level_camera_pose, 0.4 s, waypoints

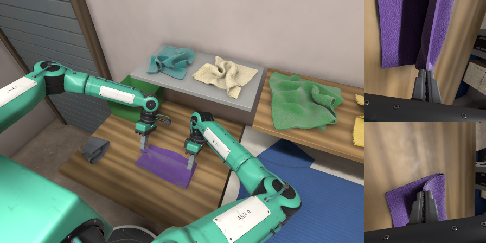R 28 750 402, -22 84 -49, -34 -54 -77, 3. L -184 741 498, -22 84 -50, -35 -55 -76, 2. Base. Camera 808, -1 75 66, 100 1 0
R507688351478584451466446423003 L454685375478584450465445424002 B500500500

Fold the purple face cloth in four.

R509693353476580445468440427000 L456692377476579444467439428000
